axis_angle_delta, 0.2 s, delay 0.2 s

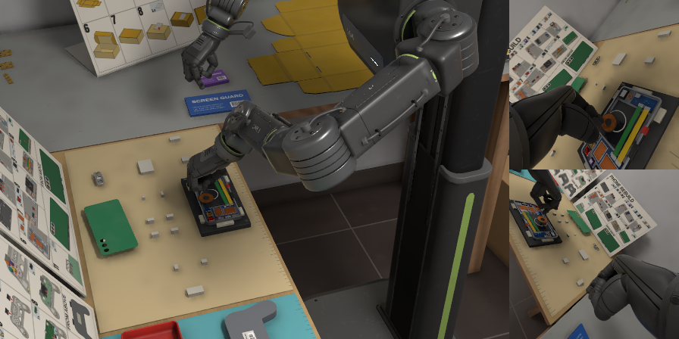R 390 -269 127, 0 0 -100, 93 37 0, 0, tips 18 37 68, 15 40 104, 6 36 63, -9 34 55, -19 33 50. L 458 9 53, 0 0 -100, -94 35 0, 0, tips 24 -41 70, 14 -41 105, 5 -37 67, -9 -33 61, -20 -32 55. Base. Camera 749 1248 1084, -24 -75 -61, -95 31 0

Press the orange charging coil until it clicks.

right position: 0.0 0.0 0.0; thumb: 0.0 0.0 0.0; index: 0.0 0.0 0.0; middle: 0.0 -0.1 0.0; ring: 0.0 0.0 0.0; little: 0.0 0.0 0.0
left position: -0.3 -0.4 -0.6; rotation: -0.14 0.96 0.24 0.1; thumb: -0.5 0.4 -0.1; index: 0.0 -0.1 0.0; middle: 0.0 0.1 -0.4; ring: 0.0 0.0 -0.5; little: 0.1 0.0 -0.5
base: 0.0 0.0 0.0
